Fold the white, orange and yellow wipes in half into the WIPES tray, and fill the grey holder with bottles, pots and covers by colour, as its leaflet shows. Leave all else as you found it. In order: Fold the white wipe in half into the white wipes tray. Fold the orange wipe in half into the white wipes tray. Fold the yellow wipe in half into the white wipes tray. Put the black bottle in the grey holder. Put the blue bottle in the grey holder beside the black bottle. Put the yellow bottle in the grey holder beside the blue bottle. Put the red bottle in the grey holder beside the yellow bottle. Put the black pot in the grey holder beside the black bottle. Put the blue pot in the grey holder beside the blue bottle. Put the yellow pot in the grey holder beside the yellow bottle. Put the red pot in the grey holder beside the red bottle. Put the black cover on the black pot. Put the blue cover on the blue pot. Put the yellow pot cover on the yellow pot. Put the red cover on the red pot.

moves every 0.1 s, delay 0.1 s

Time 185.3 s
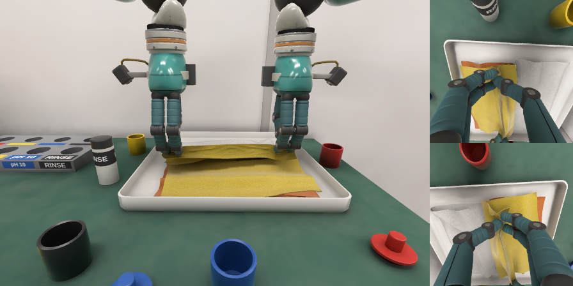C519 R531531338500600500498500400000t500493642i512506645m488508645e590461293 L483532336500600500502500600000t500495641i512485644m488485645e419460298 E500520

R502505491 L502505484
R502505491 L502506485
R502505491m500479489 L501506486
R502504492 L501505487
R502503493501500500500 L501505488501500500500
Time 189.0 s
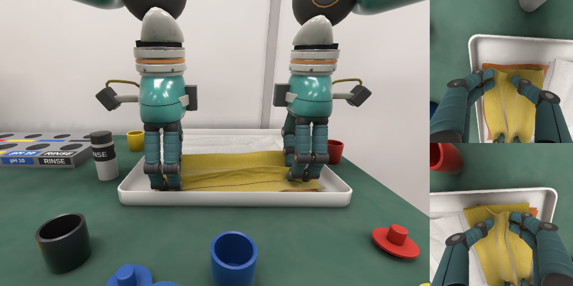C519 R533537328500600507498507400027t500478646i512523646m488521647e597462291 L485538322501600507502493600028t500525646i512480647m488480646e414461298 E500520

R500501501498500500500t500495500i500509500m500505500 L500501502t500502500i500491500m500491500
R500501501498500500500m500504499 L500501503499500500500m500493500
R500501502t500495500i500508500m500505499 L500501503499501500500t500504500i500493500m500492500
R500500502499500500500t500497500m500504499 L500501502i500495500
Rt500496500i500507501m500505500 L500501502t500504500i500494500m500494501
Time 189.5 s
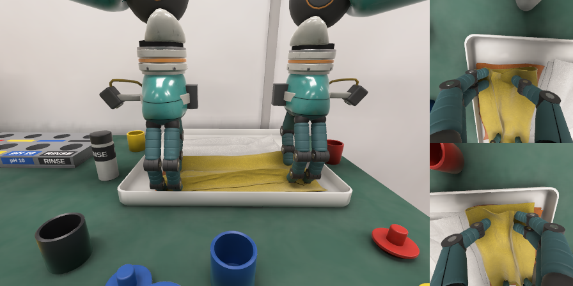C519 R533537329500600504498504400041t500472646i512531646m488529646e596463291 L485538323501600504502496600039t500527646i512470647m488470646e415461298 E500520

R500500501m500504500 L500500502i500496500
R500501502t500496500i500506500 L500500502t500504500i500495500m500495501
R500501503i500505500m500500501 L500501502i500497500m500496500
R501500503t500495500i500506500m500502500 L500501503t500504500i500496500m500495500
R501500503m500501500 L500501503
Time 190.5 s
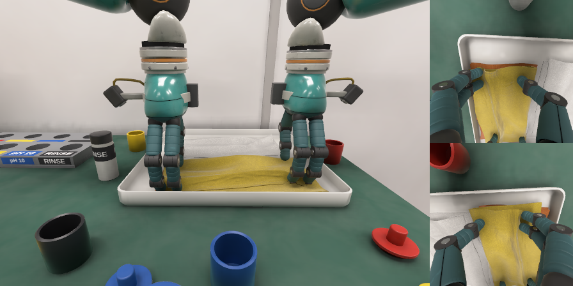C519 R533537331500600503498503400062t500461645i512543646m488539647e595463292 L485538326501600504503496600059t500537646i512460646m488460646e415462298 E500520

R500501501t500498500i500500501m500500501 Li500500501m500498500
Rt500498500m500499500 Lt500498500
Rt500497500i500499500 Lt500493499i500505500m500505500
Ri500498500 Lt500488498i500509499m500509500
Ri500498500m500499500 Lt500487497i500512498m500512499
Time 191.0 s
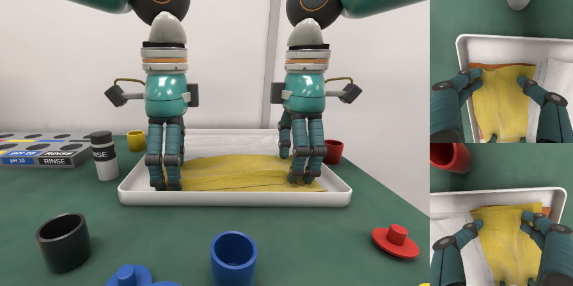C519 R533537332500600503498503400065t500459645i512543647m488541647e595463292 L485538326501600504503496600056t500534645i512460647m488460646e416462298 E500520

Ri500498500 Lt500492498i500509499
Ri500498500 L500500501t500512502i500496501m500496501
Ri500498500 Lm500492501
Ri500498500 Li500493501m500491501
Ri500498500 Lt500504500i500496500m500493500
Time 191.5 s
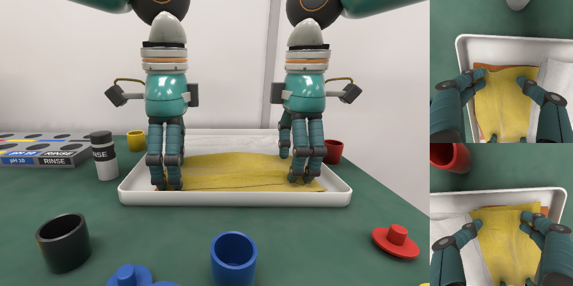C519 R533537332500600503498503400065t500458645i512541647m488540647e595463292 L485538326501600504503496600056t500537646i512464647m488464646e416462298 E500520

Ri500498500 Li500497500
Ri500498500
Rt500501500 Lm500498501
R500500501 L500500500
R500497501 L500498500
R500494500 L500495500m500500501
R500493500 L500493501i500501500m500501500
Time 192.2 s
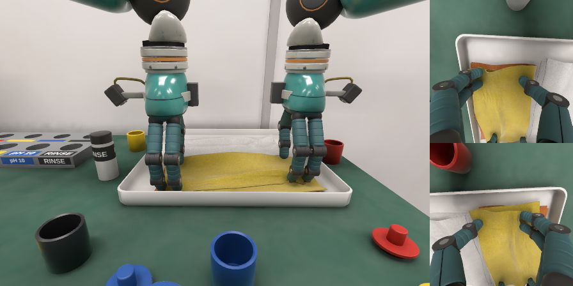C519 R533536332500600503498503400064t500459645i512540646m488540647e595463292 L485537326501600504503496600062t500539645i512461647m488459647e416461298 E500520

R500492500i500501500 L500491501m500503499
R500487500 L500487502499499500500
R500482500499500500500 L500483502
R500481501498500500500 L500480502498500501500
R500481501498500500500 L500480503
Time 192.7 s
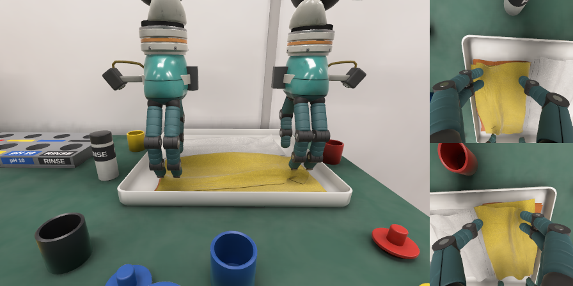C519 R533530332500600503498503400064t500459645i512540646m488540647e596460291 L485531327501600503502497600060t500539645i512461647m488462646e415458298 E500520

R500480500 L500481503498500500500
R500482500499500500500 L500482502
R500489500 L500489501499500500500
L500497501
hold
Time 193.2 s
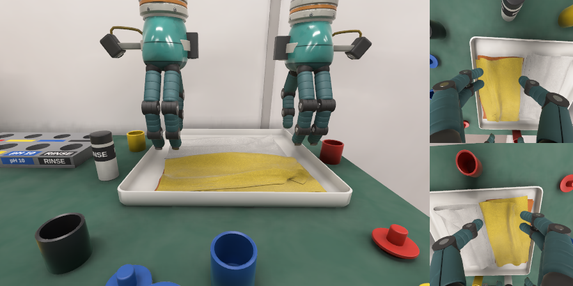C519 R533521332500600501498501400064t500459645i512540646m488540647e595456291 L485522328500600500502500600060t500539645i512461647m488462646e416454298 E500520

hold
R500504500500501500500t500505500i500495500m500495500 L507504500t500495500i500505500m500505500
R500508499500502500500 L514507499
R500510499500502500500t500505500i500495500m500495500 L518509499t500495500i500505500m500505500
R500509499500502500500t500505500i500495500m500495500 L518509500t500497500
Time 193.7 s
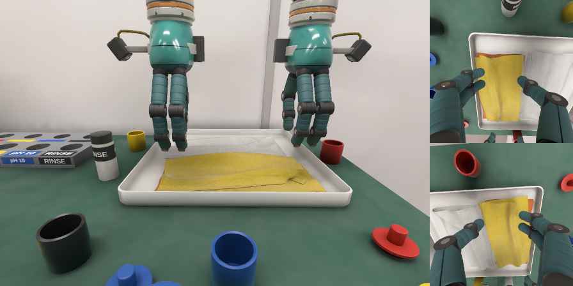C519 R533523332500600500496500400057t500462645i512537647m488537647e595457291 L488523328500600500502500600054t500536645i512465647m488465646e419455299 E500520

R499508499500502500500i500497500 L517509500501500500500t500487497i500510498m500510498
R499508499500502500500t500515497i500489498m500489498 L517509500t500495499i500504499m500504499
R500508499500502500500t500505499i500496499m500496499 L518508500t500502501i500500501m500499501
R500509499500502500500t500497500i500501500m500501500 L518508500i500497501m500496501
R500509499501502500500t500493502i500504501 L517509500t500504501
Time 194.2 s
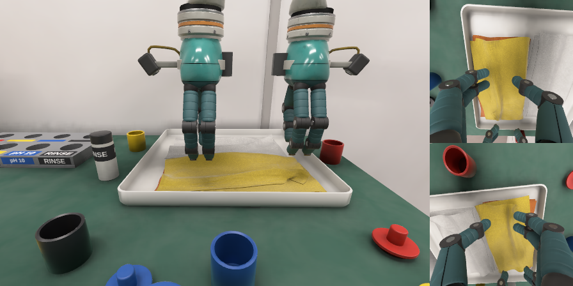C519 R533527331500600500493500400036t500474644i512528645m488527646e595459291 L497528328500600500502500600040t500528645i512471646m488471646e427458301 E500520

R500509499501502500500 L516509500i500499500e515502502
R500508500e500500500 L510508500
R500508500 L504507500
R499507500 L500508500
R500508500 L499509500
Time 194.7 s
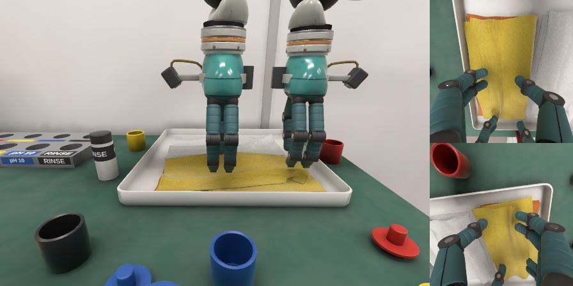C519 R533532331500600501490501401047t500467646i512531646m488531646e595460292 L503532327500600501502499600046t500532646i512469647m488468646e434460302 E500520

R500508500 L500509500
R500509500 L500508500
R500508500 L500508500
R501507500 L500507500
R500505500 L500505500
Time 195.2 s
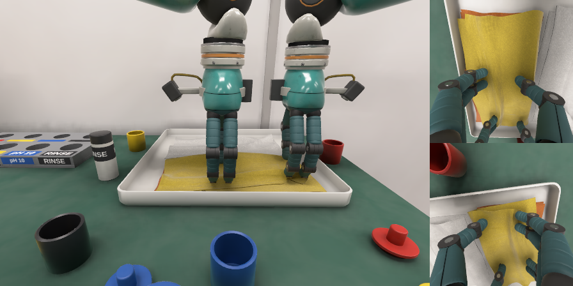C519 R533536331500600501490501401047t500467646i512531646m488531646e595462292 L503537327500600501502499600046t500532646i512469647m488468646e434463302 E500520

R500502500
hold
hold
R500502500499500500500m500501501 L500501501499500500500
R500502500498500500500t500499500i500502501m500503501 Lt500502500i500498500m500499500
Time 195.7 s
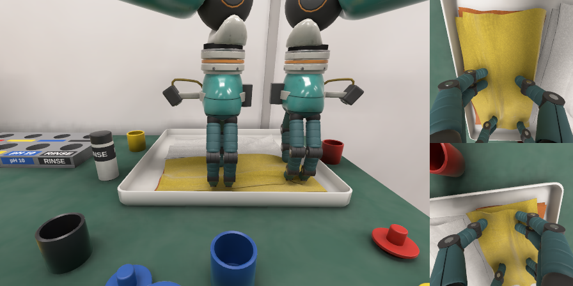C519 R533537331500600501490501400047t500467646i512531646m488531646e595463292 L503538327500600500502500600046t500532646i512469647m488468646e434463302 E500520

R501502500498499500500i500503501 L500501500499500500500
R501502499499497500500t500497500i500505501m500505501 L500501499t500502500i500496500m500497501
R501502498500495500500i500505500m500505500 Lt500502500
R501502497500495500500t500496500i500506500m500506500 L500501499t500503500i500495500m500496500
R502502498500496500500t500496500i500505500m500507500 L500501499i500495500m500496500
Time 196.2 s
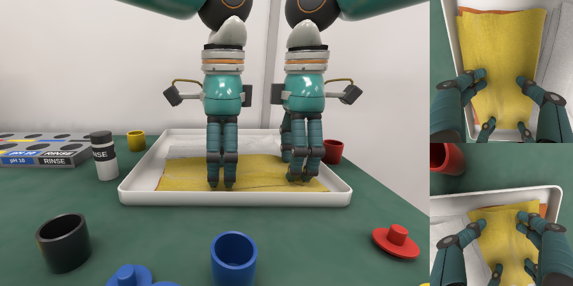C519 R533537331500600499495499400052t500465646i512534647m488534647e595463292 L503538327500600499502501600051t500535646i512466646m488467647e434464302 E500520

R502501498500496500500t500494499i500506500m500508500 L500501498t500503500i500495500m500494500
R502501498500496499500i500506500 Li500495500
R502501498500497499500t500494500i500507500m500507500 Lt500503500i500495500m500494500
R502501498501497500500t500495500 L499501499m500494500
R502501498501496500500t500494500i500506500 Lt500503500i500495501m500494501
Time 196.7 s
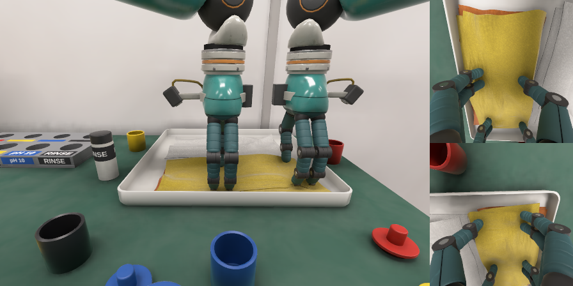C519 R534537330500600499501499400065t500459645i512540646m488542646e595463292 L503538327500600499502501600059t500538645i512461646m488462646e434464302 E500520

R501501498500496500500i500506500m500499500 L500501499t500502500
R501501498500497500500t500495500i500506500m500499500 L500501498t500503500i500494500m500494500
R501501498500498500500 L500501498t500503500i500495500
R501500499500498500500i500503500 L500501498500499500500t500503500
Rt500501500i500501500m500499500 Lt500503500
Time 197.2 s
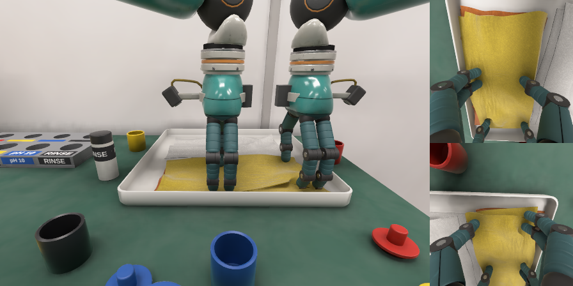C519 R534537329500600499506499400075t500453645i512546646m488543646e596463291 L503538326500600499502501600065t500540645i512458646m488458646e434464302 E500520

R500501500500499500500t500509500i500494500m500494500 L500501500500500500500
R500501500t500517499i500488499m500489499 Li500498500
Rt500520498i500484499m500486499 Li500498501m500498501
Rt500513498m500489499 Li500499501
Rt500507500i500491500m500492500 Lm500499501
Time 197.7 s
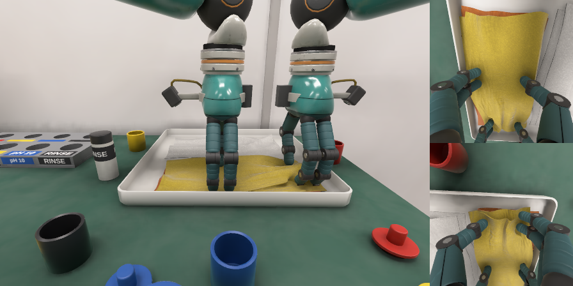C519 R534538329500600499508499400046t500471644i512535646m488532646e596463291 L503538326500600499502501600066t500541645i512458647m488458647e434464302 E500520

Ri500494500m500494500 Lt500503500i500499500
Rt500501501 Li500499500m500499500
R500499500t500500501 L500500500m500499500
R500497500m500499501 L500498500i500499500m500499500
R500494500i500499501 L501495501t500502501i500499500m500499500
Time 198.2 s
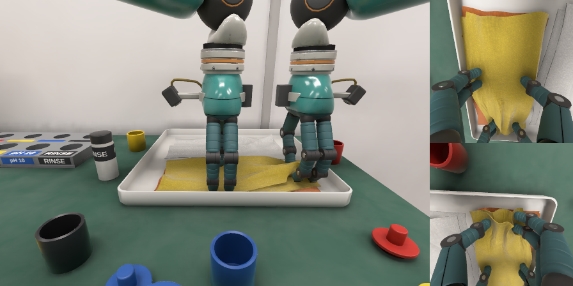C519 R534537329500600499508499400036t500473645i512528646m488525646e596463291 L503538326500600498502502600066t500542645i512458647m488458647e434464302 E500520

R500493500 L501493501
R500491500m500499500 L498490500t500495500i500504500m500504500
R499485499500502500500t500494500i500504500m500507500 L491484499t500487498i500509499m500509499
R499478498500504500500t500485500i500512500m500516500 L485478499t500500499i500501500m500501500
R499476497500505500500t500483500i500515500m500518500 L482475499501500500500t500503500i500498500m500498500
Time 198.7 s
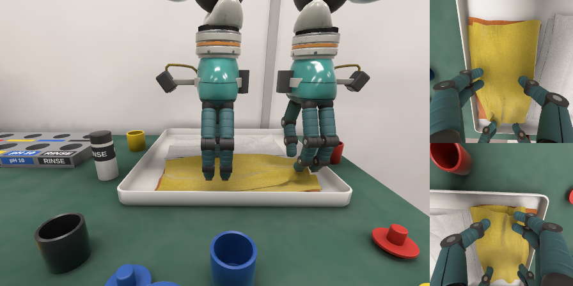C519 R534531328500600499506499400041t500470645i512530647m488528647e597461291 L501532326500600499502501600056t500536645i512463646m488463647e432461302 E500520

R499477497500505500500i500511500m500512500 L482475498
R499477497501504500500 L482475498
R499480497500504500500 L485478499
R499488499500502500500 L492488499
hold
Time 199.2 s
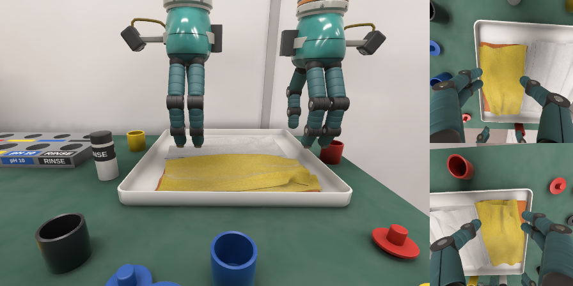C519 R534520327500600500498500400070t500456645i512543647m488542647e598455289 L492519325500600500502500600064t500541645i512460647m488460647e422453299 E500520

hold
hold
R502498499t500506501i500495500m500495500 L495493498
R505495498 L491485496
R507493498t500505500i500495500m500495500 L489479494
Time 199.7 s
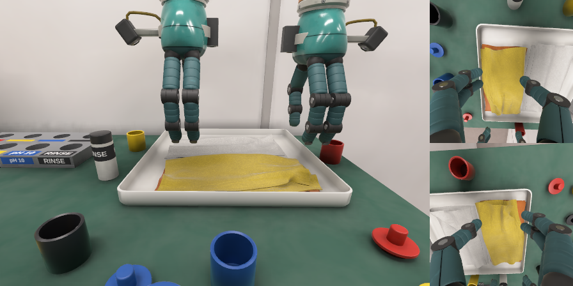C519 R534519327500600500498500400065t500459646i512541647m488540647e598454289 L491517325500600500502500600064t500541645i512460647m488460647e421452299 E500520

R508493498t500501500i500499500m500499500 L488478492
R509493498t500509498i500493499m500493499 L485476492
R509492498t500502500i500497500m500497500 L483474491
R510492498t500509499i500493499m500493499e507493494 L482473490
R511492498t500498500i500501500m500501500e508492493 L481473489
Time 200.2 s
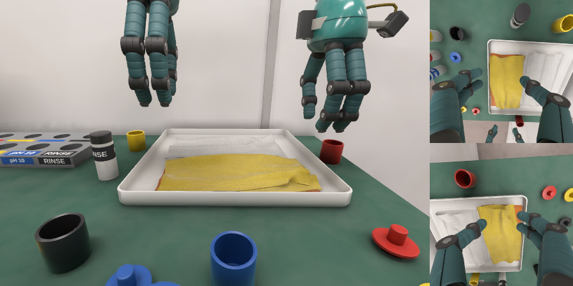C519 R539514326500600500498500400052t500466645i512534646m488534646e602452287 L483504321500600500502500600064t500541645i512460647m488460647e413446295 E500520

R512493498t500497500 L479472488
R513492498t500496501 L477472488
R513492498 L476472487e479484483
R513493499 L475472486
R513495499 L475472486
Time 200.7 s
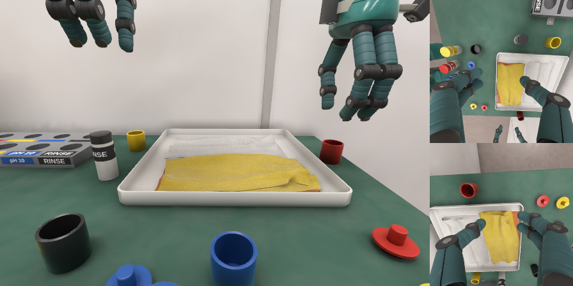C519 R546511325500600500498500400054t500464646i512535646m488535646e606449282 L471489314500600500502500600064t500541645i512460647m488460647e402439287 E500520

R514496499 L474474486
R514496499 L474474485
R514496499 L474475485
R513497500 L474476485
R513497500 L474478485
